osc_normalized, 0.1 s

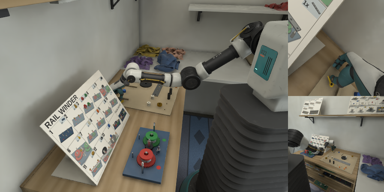R 661 -343 25, 0 0 -100, 99 -16 0, 27, tips 15 26 124, 24 68 125, 6 67 125, -10 40 66, -21 39 60. Base. Camera 575 579 642, -8 -84 -54, -100 9 0

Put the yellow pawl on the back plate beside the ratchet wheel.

[-0.008, 0.000, 0.040, 0.001, -0.001, -0.007, 0.45, 0.000, 0.000, 0.000, 0.000, 0.000, 0.000, 0.000, 0.002, 0.007, 0.000, 0.000, 0.000, 0.000, 0.000, 0.000, 0.000, 0.000, 0.000]
